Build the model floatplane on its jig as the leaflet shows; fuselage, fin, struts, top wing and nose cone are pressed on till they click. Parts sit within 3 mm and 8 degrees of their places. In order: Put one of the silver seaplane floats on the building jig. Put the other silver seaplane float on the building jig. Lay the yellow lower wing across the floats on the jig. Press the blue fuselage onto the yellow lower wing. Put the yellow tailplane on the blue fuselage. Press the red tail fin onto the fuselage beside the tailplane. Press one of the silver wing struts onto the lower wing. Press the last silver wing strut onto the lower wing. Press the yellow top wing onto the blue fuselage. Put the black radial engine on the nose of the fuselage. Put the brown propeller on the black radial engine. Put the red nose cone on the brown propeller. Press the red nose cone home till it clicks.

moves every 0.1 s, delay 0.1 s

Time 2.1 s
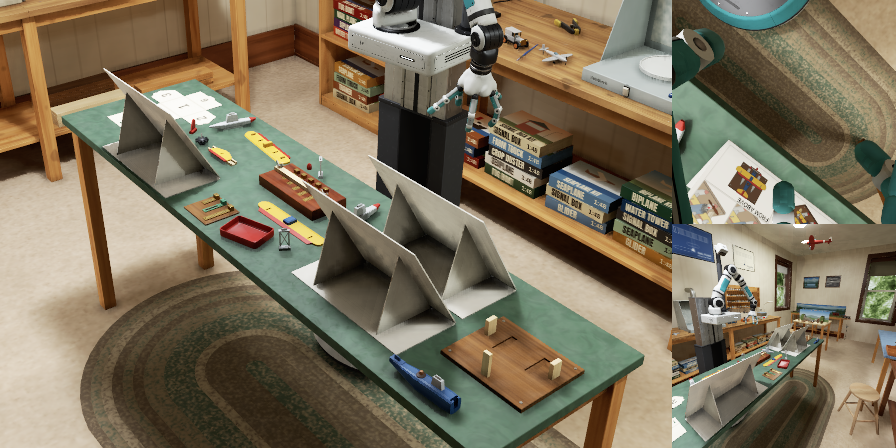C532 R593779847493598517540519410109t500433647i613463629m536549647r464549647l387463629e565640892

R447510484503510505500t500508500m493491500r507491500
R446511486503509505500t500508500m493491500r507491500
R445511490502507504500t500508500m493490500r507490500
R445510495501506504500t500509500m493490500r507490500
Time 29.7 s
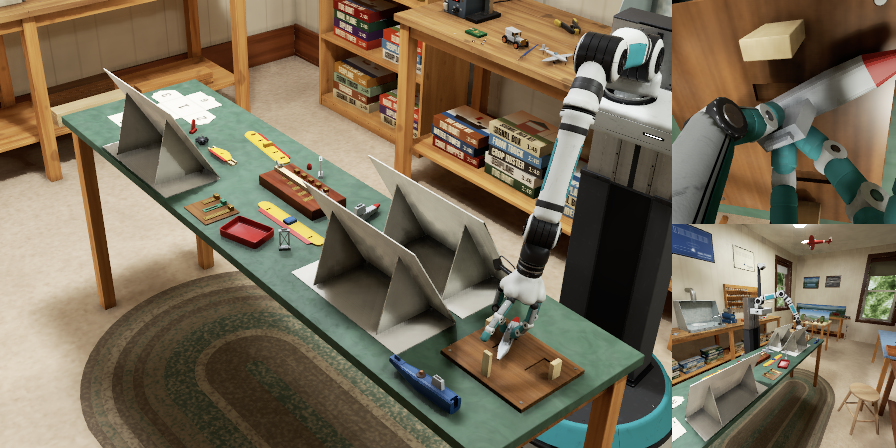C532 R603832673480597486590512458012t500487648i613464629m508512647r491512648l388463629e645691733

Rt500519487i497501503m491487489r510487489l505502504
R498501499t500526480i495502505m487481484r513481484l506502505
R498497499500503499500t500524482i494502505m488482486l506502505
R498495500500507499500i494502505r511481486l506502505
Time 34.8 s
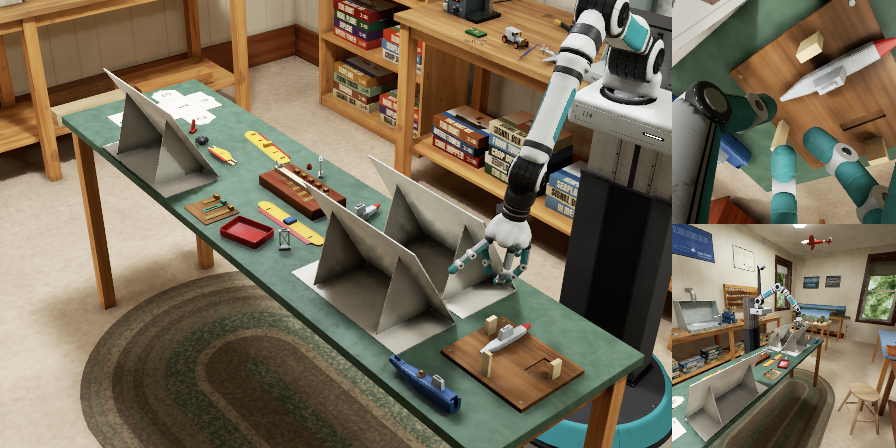C532 R592797683481598490562504422028t500479646i612463630m513518647r487518647l387464629e645668745

R480458523
R479462529500499500500
R478466533
R479473538500499500500
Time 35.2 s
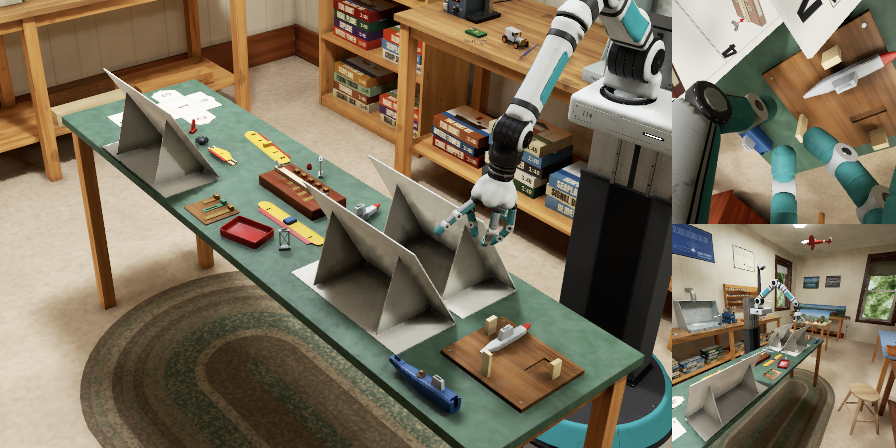C532 R584779695482598489563503423028t500479646i613463629m513518647r487518647l387464629e646657757

R479479542500498500500
R479486546
R480492548500499500500
R481498549499499500500
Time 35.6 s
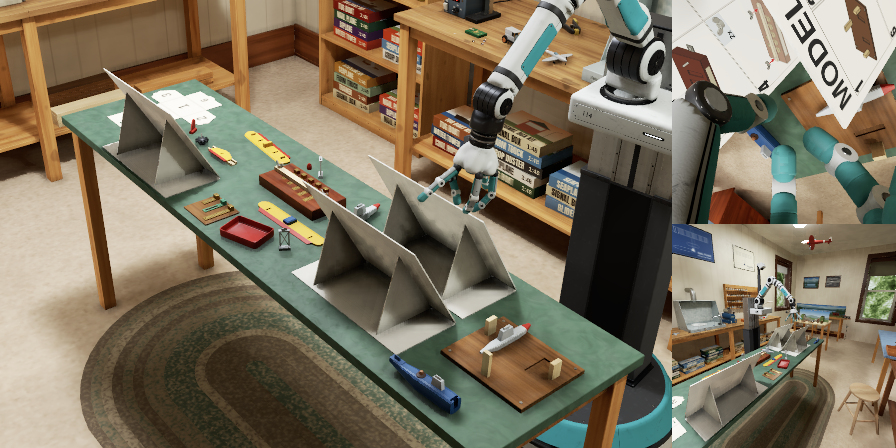C532 R575770714482598488565503424028t500479646i613463629m513518647r487518647l387464629e647648769

R481502549499498500500
R480505549
R479507549500499500500
R479508549500499500500
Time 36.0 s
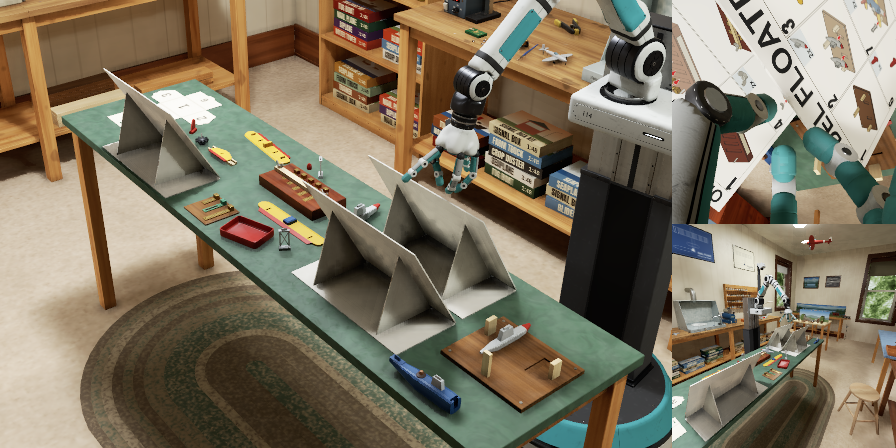C532 R567770736482597486567502425028t500479646i613463629m513518647r487518647l387464629e645645779

R478510548500499500500
R478512547500499500500
R478513547500499500500
R479514547500499500500
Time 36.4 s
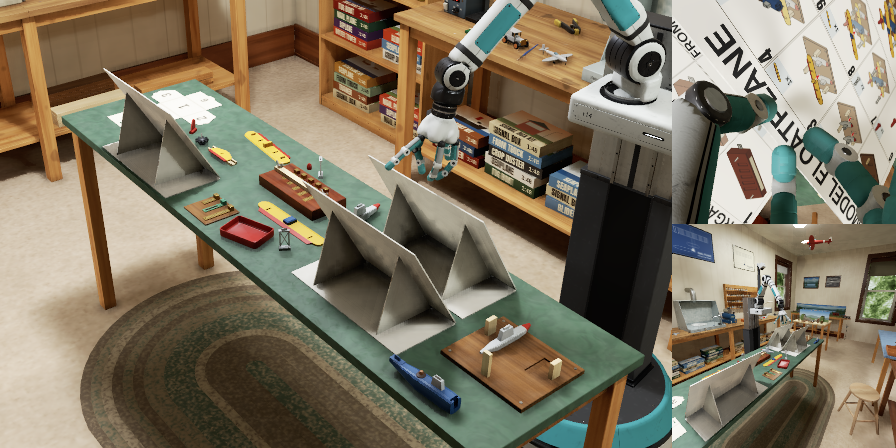C532 R558774758482597485568501427028t500479646i613463629m513518647r487518647l387464629e639646787

R478515547500499501500
R478516546500499501500
R478516545500499500500
R478518545500499500500
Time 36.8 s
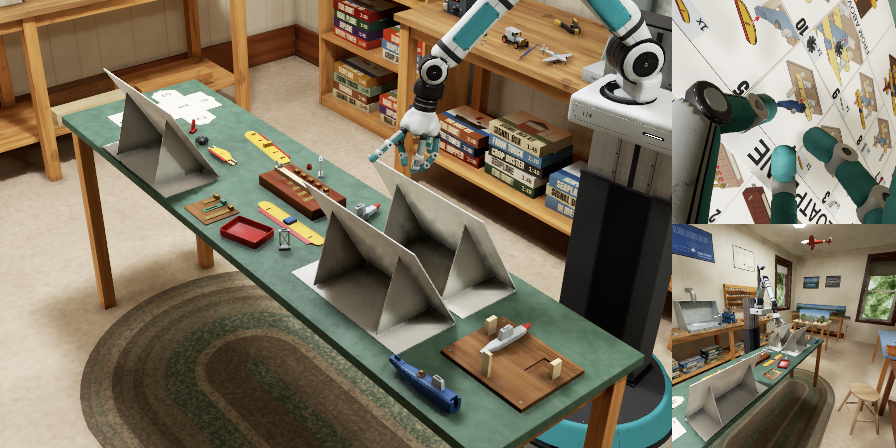C532 R549780778482597484569501428028t500479646i613463629m513518647r487518647l387464629e632650796

R477519544
R476521543500499500500
R475523542
R474525540500499501500
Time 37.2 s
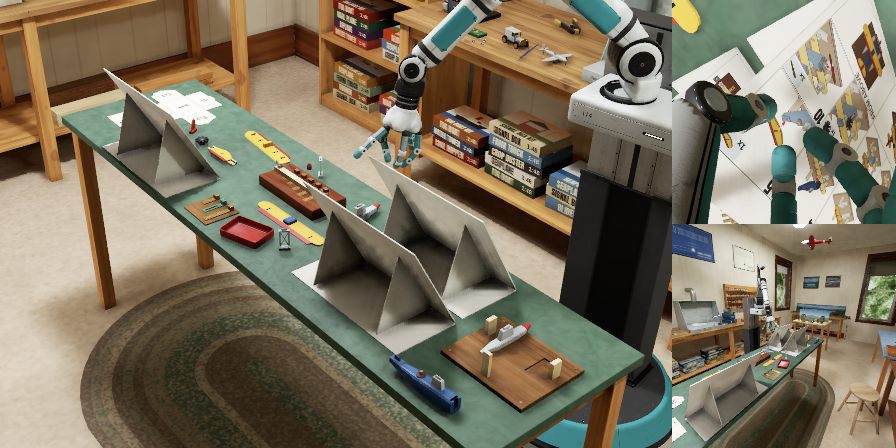C532 R539789798483597483571500429028t500479646i613463629m513518647r487518647l387464629e623658804

R474528537
R473533529500499501500
R472538521500499501500
R475538512500499501500
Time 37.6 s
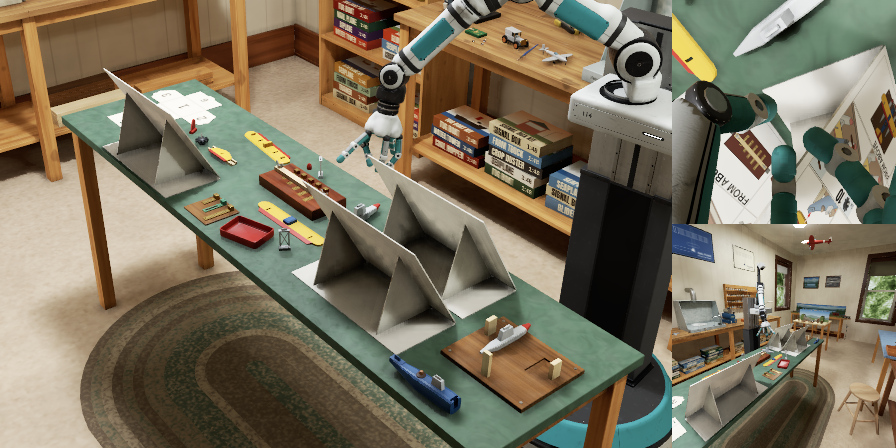C532 R527801813483597482572500431028t500479646i613463629m513518647r487518647l387464629e613672813

R478535505500499501500
R483529501
R487524499
R493520498
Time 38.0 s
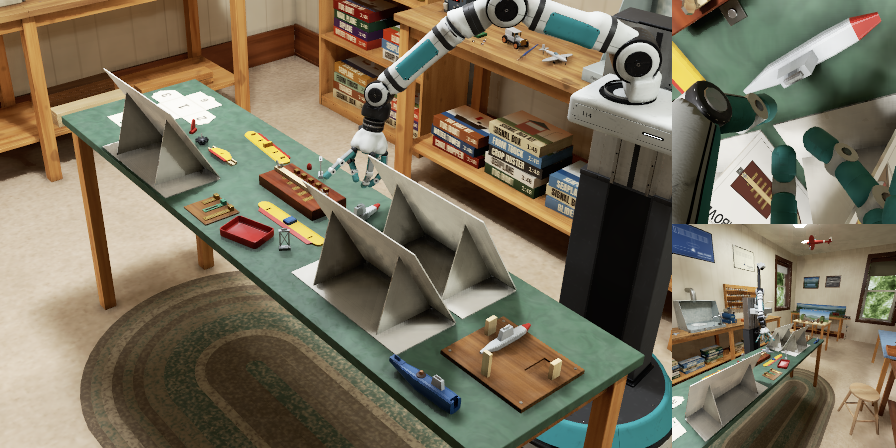C532 R519815816483597481573500431028t500479646i613463629m513518647r487518647l387464629e606689816

R498518497500500500500
R500511498
hold
R499501499
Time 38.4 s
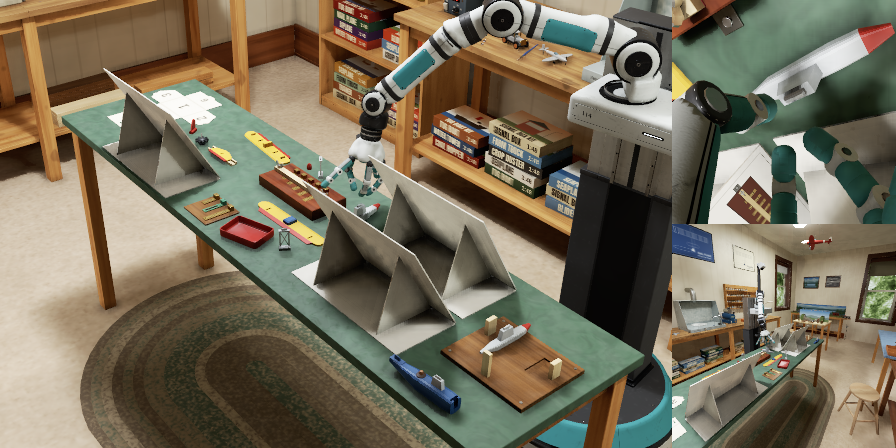C532 R518821815483597481573500431028t500479646i613463629m513518647r487518647l387464629e604695816

hold
R499503498
R501510499
R503517499
R503521499500500501500
